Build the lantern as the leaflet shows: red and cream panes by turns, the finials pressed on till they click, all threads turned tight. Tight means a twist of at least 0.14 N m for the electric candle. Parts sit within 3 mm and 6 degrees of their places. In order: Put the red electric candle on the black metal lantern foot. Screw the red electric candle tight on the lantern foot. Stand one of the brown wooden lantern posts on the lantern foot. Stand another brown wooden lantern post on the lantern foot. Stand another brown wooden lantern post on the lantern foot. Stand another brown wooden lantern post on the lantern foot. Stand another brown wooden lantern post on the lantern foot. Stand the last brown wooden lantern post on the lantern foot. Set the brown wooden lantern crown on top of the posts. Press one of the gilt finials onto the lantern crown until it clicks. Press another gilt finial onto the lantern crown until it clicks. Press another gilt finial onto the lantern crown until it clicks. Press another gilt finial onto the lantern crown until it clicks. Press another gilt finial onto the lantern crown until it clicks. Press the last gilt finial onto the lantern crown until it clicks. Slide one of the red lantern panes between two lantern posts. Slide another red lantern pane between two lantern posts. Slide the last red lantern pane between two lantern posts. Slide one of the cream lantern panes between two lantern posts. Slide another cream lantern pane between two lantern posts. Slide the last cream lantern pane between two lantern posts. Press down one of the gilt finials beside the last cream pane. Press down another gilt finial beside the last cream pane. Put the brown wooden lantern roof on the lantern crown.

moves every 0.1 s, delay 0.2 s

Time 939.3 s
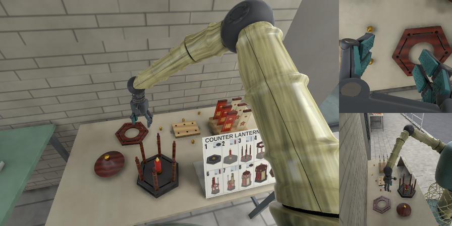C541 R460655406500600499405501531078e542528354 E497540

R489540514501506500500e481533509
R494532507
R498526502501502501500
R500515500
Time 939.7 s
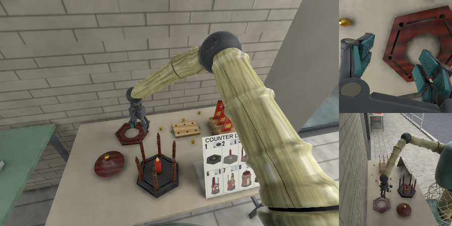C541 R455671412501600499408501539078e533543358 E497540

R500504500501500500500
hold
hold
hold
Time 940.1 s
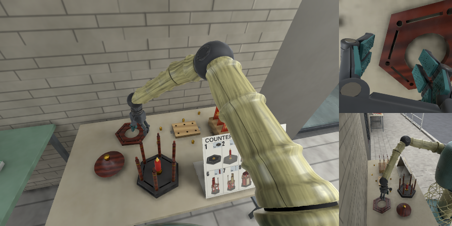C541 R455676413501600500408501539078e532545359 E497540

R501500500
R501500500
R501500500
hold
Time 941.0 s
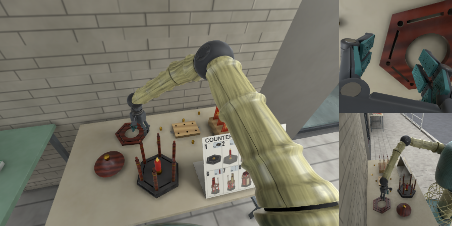C541 R455679413500600500408501539078e531546359 E497540

R499519501
R500510499
hold
hold
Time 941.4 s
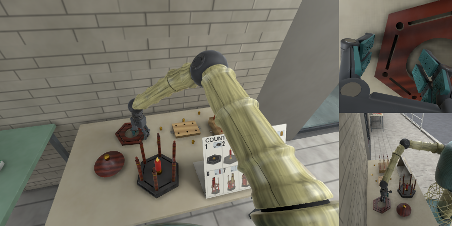C541 R454687413501600499408501540078e530553360 E497540

R500500500500500500460
R500500500500500500460
R500500500500500500460
R500500500500500500460
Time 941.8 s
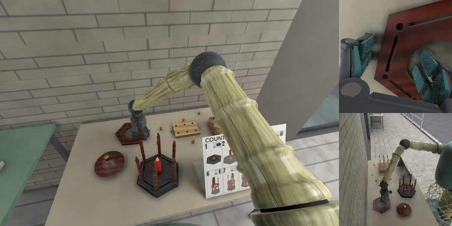C541 R454688413501600500408501540058e530553360 E497540

R500500500500500500490
R500500500500500500490
R500500500500500500490
hold
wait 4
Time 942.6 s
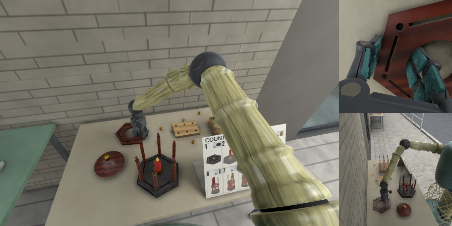C541 R455688413501600500408501540053e530553360 E497540

hold
R499500500
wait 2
R499500499
hold
R500497500
R500484500500499500500
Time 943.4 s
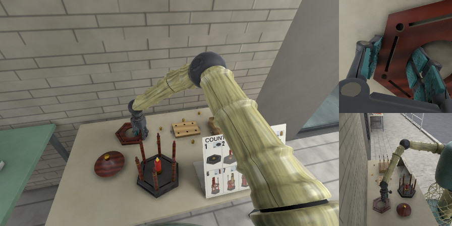C541 R454688413501600500408501540053e529553360 E497540

R501467498500498501500
R506455493500497501500e517466494
R511451486500496500500e522461492
R513450484500496500500e523459490
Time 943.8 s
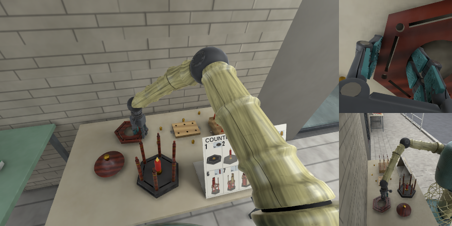C541 R455678412500600500407501538053e533543358 E497540

R513450483500496500500e523459488
R514450482499496500500e524461486
R514450481499496500500e525463485
R514449481499496500500e526464484
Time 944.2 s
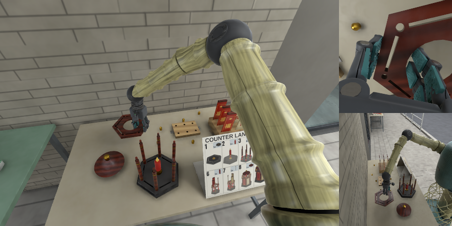C541 R460657405501600500405500532053e543525353 E497540

R514450482499496500500e526466483
R515455480500496500500e526469482
R518462477500496500500
R522470471499496500500
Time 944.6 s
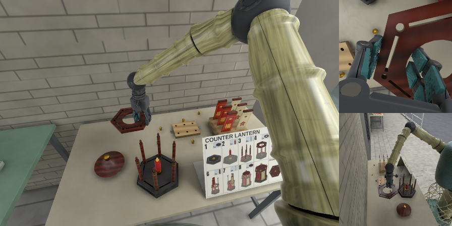C541 R466635397501600500403500526053e554509345 E497540

R526477465499496500500
R529480461499496500500e535477478
R531480460499496500500e538479478
R532480460499496500500e537479475
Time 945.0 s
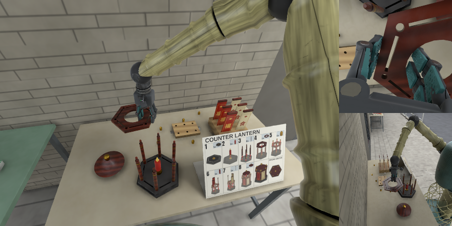C541 R476623383501600500402501519053e567497335 E497540

R531480459499496500500e536480473
R529482460499496500500e535483474
R528487463499497500500e533486476
R527500465499497500500e528492482
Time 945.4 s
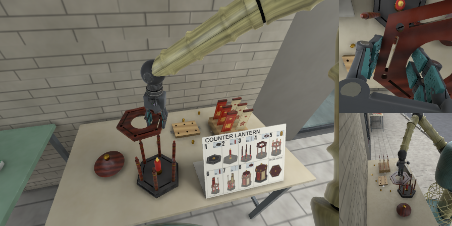C541 R490614365500600500401500513053e582488323 E497540

R525513468499496500500e520497489
R519525475500496500500e509502498
R512532483500497500500e500507507
R506531491
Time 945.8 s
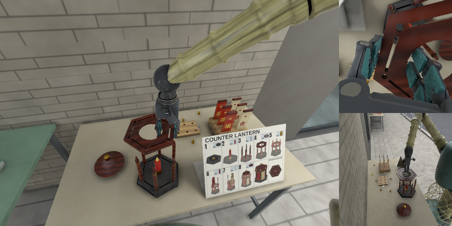C541 R501618349500600500400500507053e590486318 E497540

R502524497
R500513499
R500503499
hold
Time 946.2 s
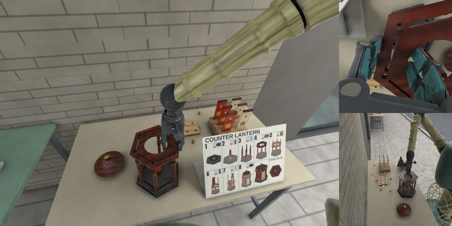C541 R503629346501600499400501505053e586488322 E497540

hold
R500506500500499501500
R500513500e497507508
R499514500e495508509
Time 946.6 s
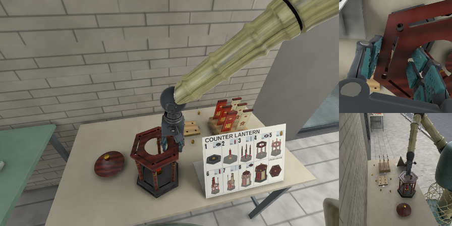C541 R503629347501600500400501505053e586488322 E497540

R499512500
R500512500
R500511500
R500506500
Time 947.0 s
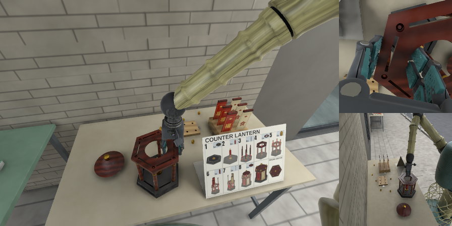C541 R503636347500600500400500505053e583491326 E497540

hold
hold
hold
R499501500500500500518
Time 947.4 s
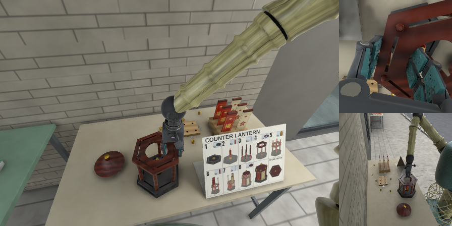C541 R503638347500600500400500504053e582491327 E497540

hold
hold
hold
R500500499
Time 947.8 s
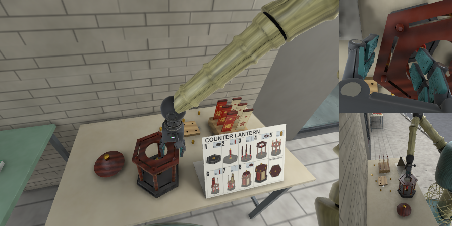C541 R503638347500600500400500504072e581491327 E497540

hold
hold
hold
R500484500500499500500
R499468502500498500466e520493486
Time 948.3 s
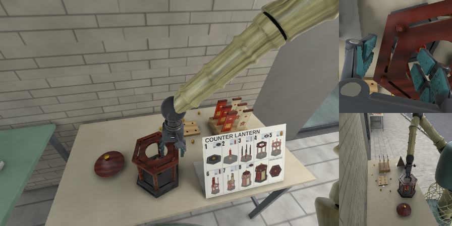C541 R503637346500600500400500504072e581491327 E497540

R496461509500496500500e522495488
R493464518500495499500e516499493
R488473529499495499500
R484484537499494500500
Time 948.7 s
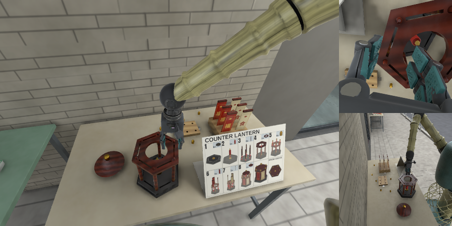C541 R502623351500600500400500499038e589489322 E497540

R483499541500494500500e490516520
R483512541500494500500e484522526
R482520543500494500500e481525528
R481523545501493500500e479527529
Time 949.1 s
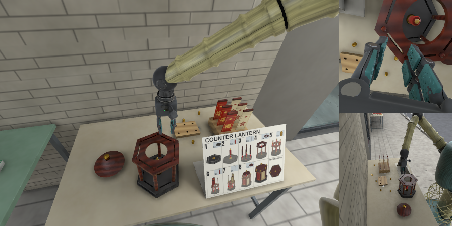C541 R494622370501600499401501489038e586496329 E497540

R481523544501493500500e480529528
R482524542501494500500
R485528539501494501500
R486533533501494501500e482531522
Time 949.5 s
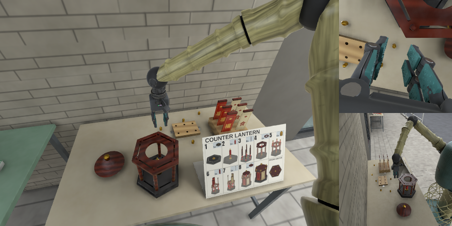C541 R487631387501600498402501480038e577509342 E497540

R491539522501494500500e485531520
R495544511501494500500e488528517
R498549504501494501500e489528515
R499553501501493501500e489531515
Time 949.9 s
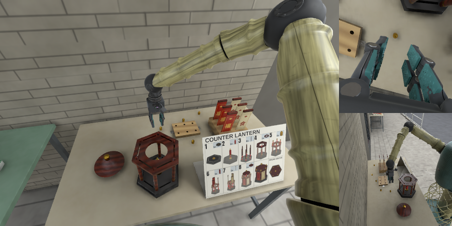C541 R484648397501600498404500471038e570522351 E497540

R500552500501493500500e490531514
R501549499501494500500e490528512
R500538499e491522509
R499527499501498500500e493516506
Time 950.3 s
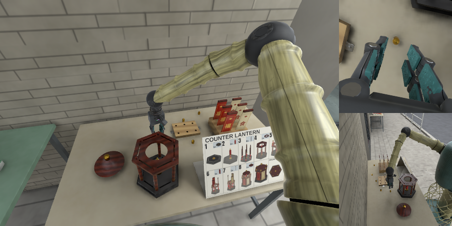C541 R484670398501600498408500462038e566536357 E497540

R500514499
hold
hold
hold
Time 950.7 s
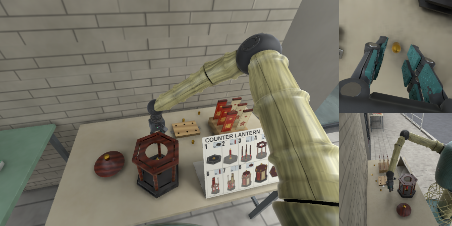C541 R483678398501600499408500460038e564540359 E497540

R499510499
R499520498
R500522499
R500518500
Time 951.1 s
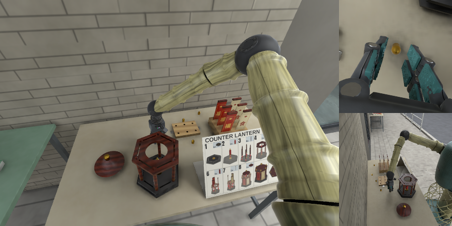C541 R483683397501600499408500460038e562542360 E497540

R500510500e501508502
R500503499e502504501
hold
R499500499500500500462
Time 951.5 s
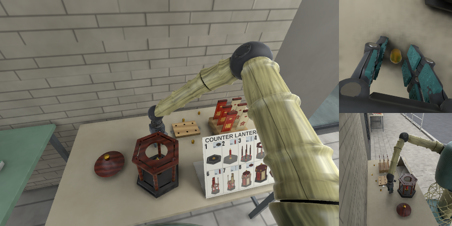C541 R483687397501600499408500460038e561546361 E497540

hold
R500500500
hold
hold
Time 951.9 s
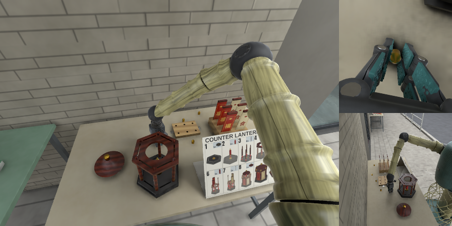C541 R483687397501600499408500460014e561546361 E497540

hold
R500484500
R500467500
R500455500e513474491
R500450499e516472489
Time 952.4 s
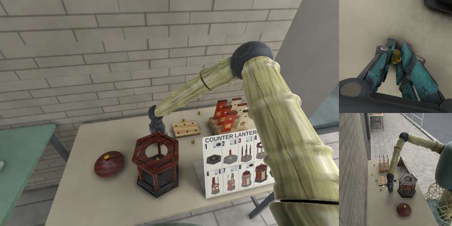C541 R483682397501600499408500460014e563541359 E497540

R500448500e514471488
R500448500e513471487
R499448500e512473487
R500448500e512474486
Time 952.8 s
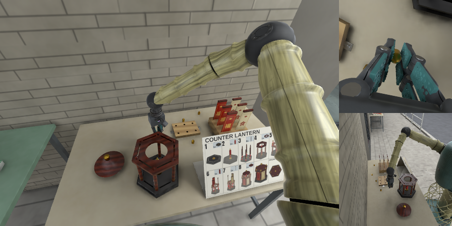C541 R483658397500600500408500460014e569528354 E497540

R500448500e511475486
R500449499e511476485
R500450498e510477485
R500452496e509478485
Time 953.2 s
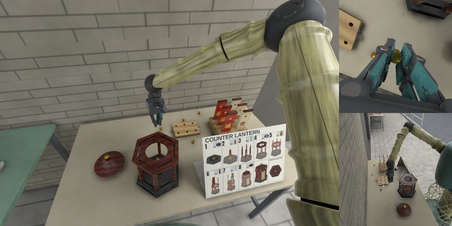C541 R483637397500600500408500460014e574516347 E497540

R501457489e510478484
R503464479e512479483
R504475469500501500500e513480483
R505486463e512482484
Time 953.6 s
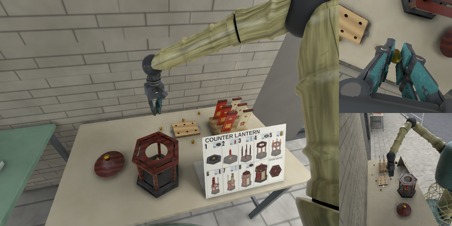C541 R484615392500600500408500460014e579506339 E497540

R506501462e509487488
R505514464e505493493
R504526471499501500500
R502533479
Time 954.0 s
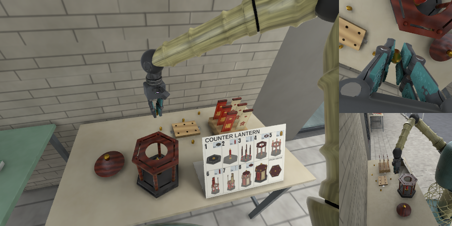C541 R486615376500600500408500461014e583500334 E497540

R501531490e494510509
R500524497e496511510
R500513500
hold
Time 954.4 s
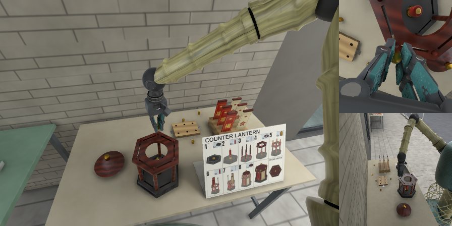C541 R487628370501600499408500462014e581503337 E497540

hold
hold
R501508500
R501517500
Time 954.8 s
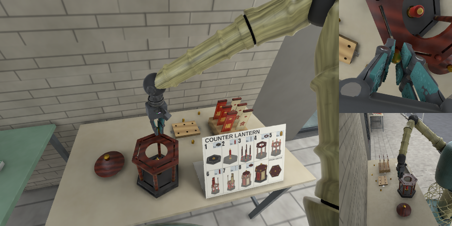C541 R487629370500600499408500462014e580503337 E497540

R500519500
R499515500
R500510499
R500509500e500506504
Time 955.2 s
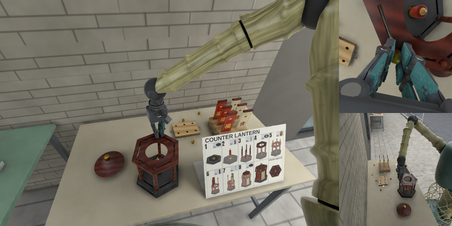C541 R487634370500600499408500462014e578505339 E497540

R500504501
R501499500
R500496499
R499495499
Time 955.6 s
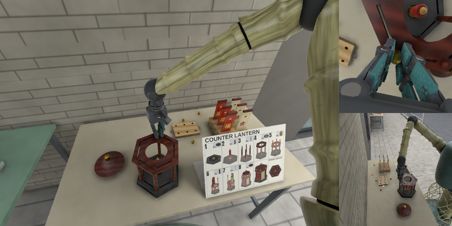C541 R487634370500600499408500462014e579506339 E497540

R499496500
hold
hold
R500498500
